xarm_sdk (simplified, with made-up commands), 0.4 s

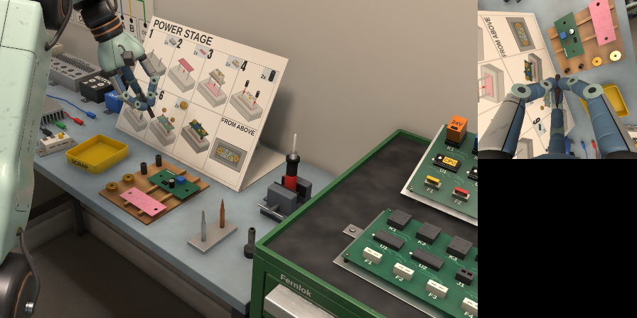R 377 389 178, 30 -26 -92, -71 59 -39, 3, tips 0 -9 147, 8 5 147, -9 5 147. Base. Camera -31 -481 641, 51 67 -54, 81 -59 3
arm.set_servo_cartesian([376.9, 389.0, 178.0, -157.0, -0.3, -130.0])
arm.set_gripper_position(20)
arm.move_thumb(0.0, -9.0, 146.9)
arm.move_index(7.9, 4.8, 146.6)
arm.move_middle(-9.5, 5.1, 147.0)
base.move(0.0, 0.0, 0.0)

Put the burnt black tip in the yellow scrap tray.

arm.set_servo_cartesian([322.6, 475.2, 137.3, -149.8, 0.0, -130.0])
arm.set_gripper_position(0)
arm.move_thumb(0.0, 0.4, 142.5)
arm.move_index(-4.3, -0.4, 139.5)
arm.move_middle(3.7, -2.8, 139.0)
base.move(-0.1, 0.0, 0.0)
